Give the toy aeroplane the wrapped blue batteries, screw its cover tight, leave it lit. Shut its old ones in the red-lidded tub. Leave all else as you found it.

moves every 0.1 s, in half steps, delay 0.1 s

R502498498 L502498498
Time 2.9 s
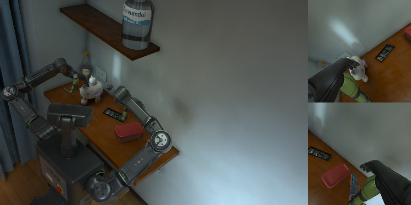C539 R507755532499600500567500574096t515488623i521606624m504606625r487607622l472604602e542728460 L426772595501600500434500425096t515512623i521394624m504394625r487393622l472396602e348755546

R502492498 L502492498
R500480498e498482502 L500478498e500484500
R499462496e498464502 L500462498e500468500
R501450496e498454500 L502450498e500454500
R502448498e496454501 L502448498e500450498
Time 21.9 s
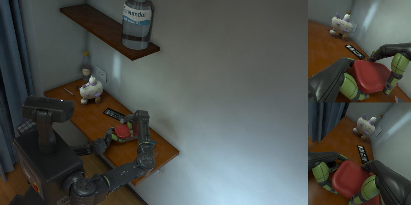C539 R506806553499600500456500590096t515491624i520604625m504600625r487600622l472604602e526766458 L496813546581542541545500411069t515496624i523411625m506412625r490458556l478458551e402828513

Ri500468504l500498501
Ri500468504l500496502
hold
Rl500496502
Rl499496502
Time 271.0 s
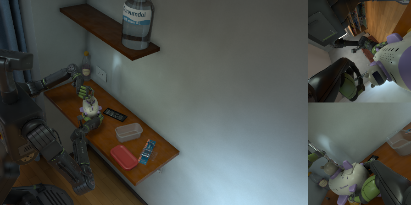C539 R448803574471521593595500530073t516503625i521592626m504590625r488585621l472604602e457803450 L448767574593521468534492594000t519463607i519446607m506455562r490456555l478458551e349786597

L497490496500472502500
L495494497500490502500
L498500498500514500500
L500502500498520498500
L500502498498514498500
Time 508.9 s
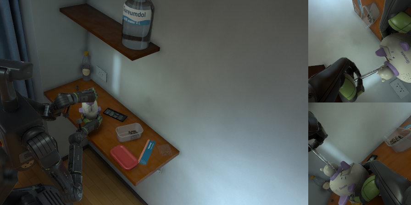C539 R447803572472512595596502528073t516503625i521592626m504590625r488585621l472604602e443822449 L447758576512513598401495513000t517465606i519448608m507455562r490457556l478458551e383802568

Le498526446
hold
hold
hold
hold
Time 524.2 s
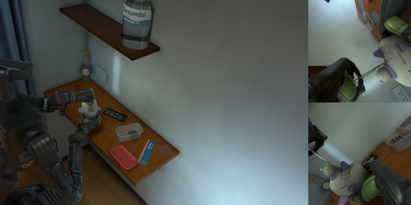C539 R446803572471513595596502529073t516503625i521592626m504590625r488585621l472604602e443822449 L446760576522516596403497523000t519465607i519448607m507454563r490456555l478458550e379798579

L500500498502486500500
Lt500486494i504517485r500501500
Rt502554487
hold
hold
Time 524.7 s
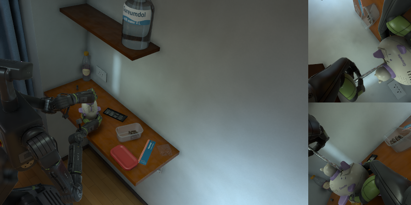C539 R446803572471512595596502529073t516503625i521592626m504590625r488585621l472604602e443822449 L446761576512516598401497513000t518465607i519448607m507454563r490457555l478458551e382797577

hold
L500496500500518498500
L502494500500532498500
L500498500500512500500
L500502500500484500500
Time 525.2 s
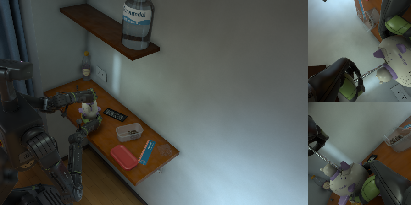C539 R446803572471512595596502529073t516503625i521592626m504590625r488585621l472604602e443822449 L446760575524516596403497524000t518465607i519448607m507454563r490457555l478458551e378798580

L502502498500480500500
L500500498500486500500
hold
hold
hold
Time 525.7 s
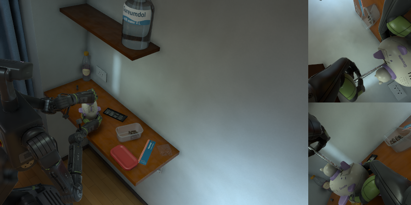C539 R446803572471512595596502529073t516503625i521592626m504590625r488585621l472604602e443822449 L446761575513516598401497514000t518465607i519448607m507454563r490457555l478458551e382797577

hold
hold
L498506502498500498500
L499514504494502499500
L499512504496518499500
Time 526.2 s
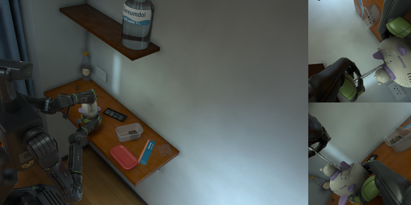C539 R446803572471512595596502529073t516503625i521592626m504590625r488585621l472604602e443822449 L446762576513517598401498514000t517465607i519448607m507454563r490457555l478459551e381798577

L496510503496536499500t502482491i505520483
L494508503498546498500t504479488i506522479e430516545
L494508501498548498500t505476485i506524476e422510548
L496508501498548498500t505474483i507526473e418504547
L498508500500548498500t506472482i508527470e414498547
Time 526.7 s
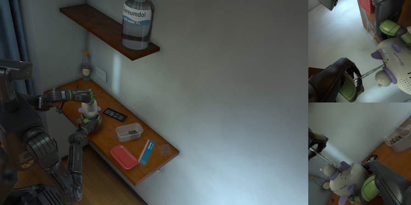C539 R446803572471512595596502529073t516503625i521592626m504590625r488585621l472604602e443822449 L447762575546518587412501547000t516464606i519448608m507454563r490457555l478459551e368801585

L496510501500548498500t506471480i508528468
L496510501500544500500
L498508500498528502500t507473481
L500508502
hold
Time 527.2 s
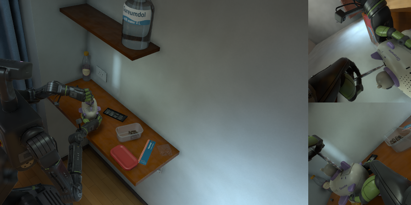C539 R446803572471513595596502529073t516503625i521592626m504590625r488585621l472604602e443822449 L447762574573517566432502574000t515461605i519445608m507454563r490457555l478459551e349798596

hold
hold
hold
L498510502500520498500
L496510503500540498500
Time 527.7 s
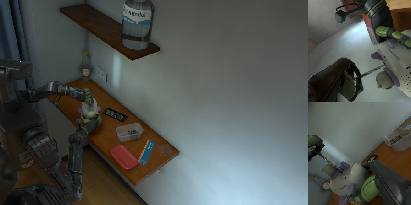C539 R446803572471512595596502529073t516503625i521592626m504590625r488585621l472604602e443822449 L447762574574517565434502575000t515461605i519445608m507454563r490457555l478459551e349798596

L494510503500546498500
L496512503500546500500
L498510502500542500500
L499510504500538500500
L499510504500534502500e476462516
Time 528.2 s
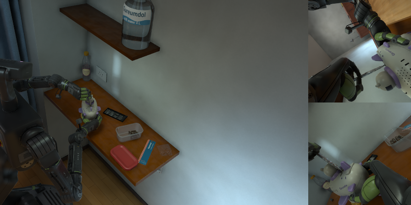C539 R446803572471513595596502529073t516503625i521592626m504590625r488585621l472604602e443822449 L447763573594515531469502595000t515461605i519445608m507454563r490457555l478459551e331784606

L499510504500534502500e494496501
L498510500500538500500
L500510500500530500500t507475482i509531467
hold
hold
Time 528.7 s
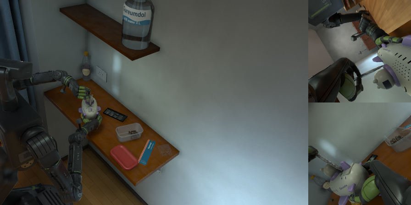C539 R446803572471513595596502529073t516503625i521592626m504590625r488585621l472604602e443821449 L446763573599515504495501600000t515461605i519445608m507454563r490457555l478459551e330781607

hold
hold
hold
L500510502498524502500
L499512504496548503500
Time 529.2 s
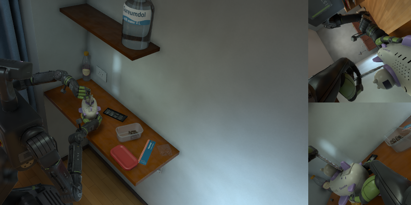C539 R446803572471513595596502528073t516503625i521592626m504590625r488585621l472604602e443821449 L446763572599515502498501600000t515461605i519445608m507454563r490457555l478459551e331781607

L499512504496558503500
L499510504498554502500
L500496502498534500500
L500484498500508498500e511490504
L497484492505468491500
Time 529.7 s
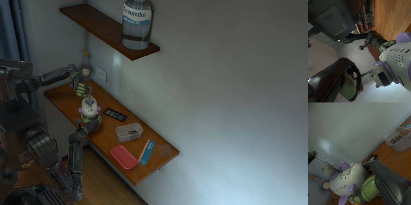C539 R446803572471512595596502529073t516503625i521592626m504590625r488585621l472604602e443821449 L446763572592516464536504593000t516461605i519445607m507454563r490457555l478459551e345784605

L492494487512434486500t507478486i508529471m500500499l501499500e413518497
L490498485512426484500t506482490i507527475r499499499l500499499e410510495
L494494489506444487500i507526476l500499500e442488503
L499494492503462493500t506478487i508528472
L503498495502468498500t505481489i507526475
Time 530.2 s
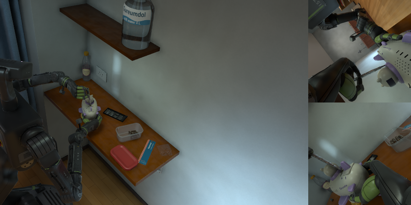C539 R446803572471513595596502528073t516503625i521592626m504590625r488585621l472604602e443822449 L445761572599507513488496599000t517462606i519446607m507454562r489456555l477457550e329784606

L503498493502468498500t505485493i506523479m500500499l500500499e502494502
L503498491502468498500t504489496i505521483
L505498493500468500500t504490497i505519485l501500500
L507500495500462500500m500500501
L510498497500448502500t503485493i505519483r500500501
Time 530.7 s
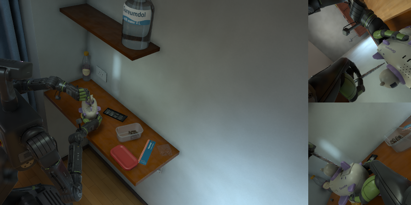C539 R446803572471513595596502528073t516503625i521592626m504590625r488585621l472604602e443822449 L445761571591505541460495591000t518465607i519448608m507454561r489456555l477457550e331787604

L510496497500436502500t503481490i506521480l501501501
L512496498498430502500t503478487i506523477
L513496506491420505500t503475484i507524474
L512496512485408508500t504472481i508527470
L507498507487422506500t504471480i508528468e627490416
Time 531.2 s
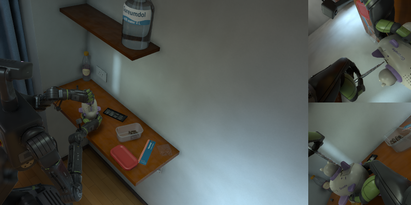C539 R446803572471512595596502528073t516503625i521592626m504590625r488585621l472604602e443822449 L447760574549511587413498549000t519464606i519448607m507454562r489456556l478458551e362803586

L502502500494446503500t504471481
L498502500500468502500t503474484i508527470
L498500500502484500500t503478487i507526473
L498500500502492500500t503483490i507525476m500500499r500499498l500499499
Lt502487494i506522481m500500498
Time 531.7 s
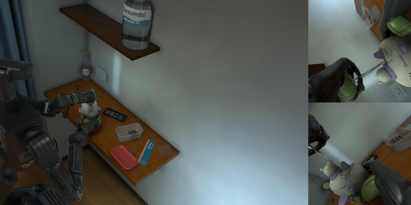C539 R446803572471512595596502529073t516503625i521592626m504590625r488585621l472604602e443822449 L446761576514516598401498514000t519462606i519446608m507454562r489456556l478458551e381801574

Lt501490496i505519484m500500499r500500499
hold
hold
L496498501500512500500t501487494m500500502r500500501l501501501
L494496501498526502500
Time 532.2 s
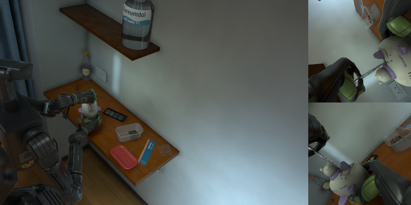C539 R446803572471512595596502529073t516503625i521592626m504590625r488585621l472604602e443822449 L446761575514515598401498514000t519465607i519448608m507454561r490456555l478457550e382801573

L494498501498516502500
L496500501500490500500
L500502498502478500500
L500502498502484500500
L498500498500492500500
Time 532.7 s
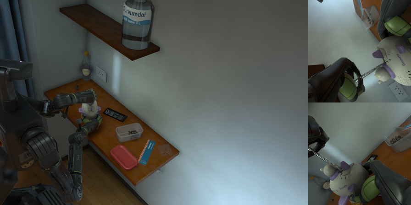C539 R446803572471512595596502529073t516503625i521592626m504590625r488585621l472604602e443822449 L446761576514515598401497514000t519465607i519448607m507454562r490456556l478458550e381801574

hold
hold
hold
hold
L500496500500518500500
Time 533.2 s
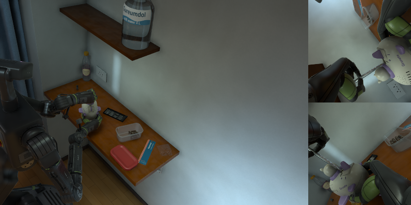C539 R446803572471512595596502529073t516503625i521592626m504590625r488585621l472604602e443822449 L445761575512515598401497512000t519465607i519448607m507454562r490456556l478458550e382801573

L502492500500532500500
L500494502500512500500
L498500502500484500500
L500502498500480500500
L500500498500486500500
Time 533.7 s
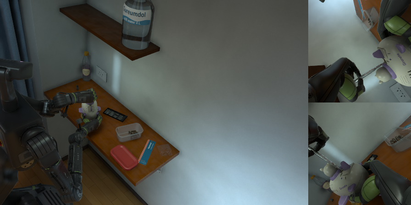C539 R446803572471512595596502529073t516503625i521592626m504590625r488585621l472604602e443822449 L446761576516515597402497517000t519465607i519448607m507454562r490456556l478458550e380801574

hold
Rt504554487
hold
hold
hold
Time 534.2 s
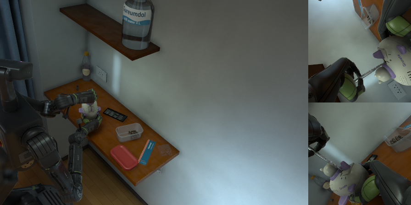C539 R446803572471512595596502529073t516503625i521592626m504590625r488585621l472604602e443822449 L446761576512515598401497513000t519465607i519448607m507454562r490456556l478458550e382801573

L496508503496500499500
L493516505491502495500
L495512505493518495500
L496512503498536498500t502483492i505520482
L496510503500546498500t503479489i506522479e431512549
L494510503498548498500t504476486i506524476e422502560
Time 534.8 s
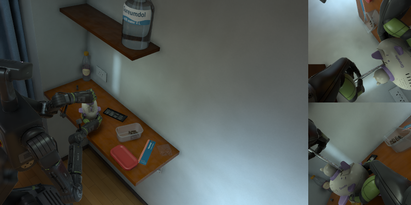C539 R446803572471512595596502529073t516503625i521592626m504590625r488585621l472604602e443822449 L446762576526518595403500526000t517465607i519448607m507454562r490456556l478458550e376804575

L497510505498548498500t505474484i507525473
L496510503500548500500t506472481i508527469
L498510502500548500500t506471481i508528467
L498510502500544500500
L498510502500528500500t506473482
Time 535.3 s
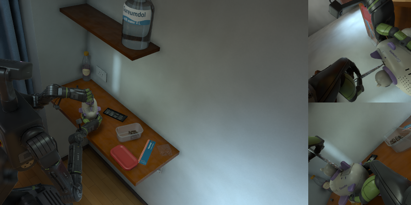C539 R446803572471512595596502529073t516503625i521592626m504590625r488585621l472604602e443822449 L446762575564517575424502565000t516463606i519447608m507454563r490456556l478458550e355803590

hold
hold
hold
hold
hold
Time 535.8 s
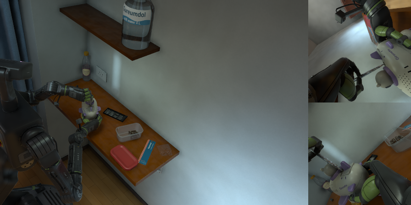C539 R446803572471512595596502529073t516503625i521592626m504590625r488585621l472604602e443822449 L446762575573516566432502574000t516461606i519445608m507454563r490456556l478458550e349801594

L500512502500520502500
L500512502500540502500
L499512504500546502500
L499512504500546502500
L499512504498544502500
